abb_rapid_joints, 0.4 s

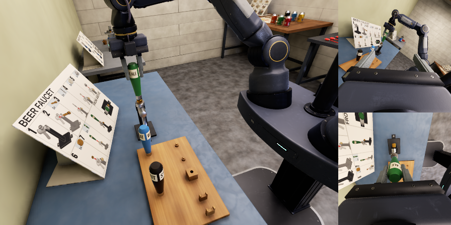R joints 9 37 23 65 147 -85 103, 561 -248 1076, 0 1 -100, -100 -2 0, 35. L joints -31 -9 -69 119 54 91 81, 321 233 1192, 32 -95 -7, -84 -31 44, 110. Torso joints 531. Base. Camera 610 324 1320, -22 -78 -59, -95 31 -7
T_ROB_R: MoveAbsJ [9.4,36.7,23.0,65.0,147.0,-85.4,102.6], vmax, fine, tool0;
T_ROB_R: g_MoveTo 35.3;
T_ROB_L: MoveAbsJ [-31.1,-9.4,-68.7,118.8,54.1,91.4,81.1], vmax, fine, tool0;
T_ROB_L: g_MoveTo 110.0;
Set_torso [530.6];
Set_base [0.0,0.0,0.0];

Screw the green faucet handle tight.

T_ROB_R: MoveAbsJ [6.6,36.1,17.5,64.9,149.9,-84.2,131.0], vmax, fine, tool0;
T_ROB_R: g_MoveTo 50.4;
Set_base [0.1,0.0,0.0];
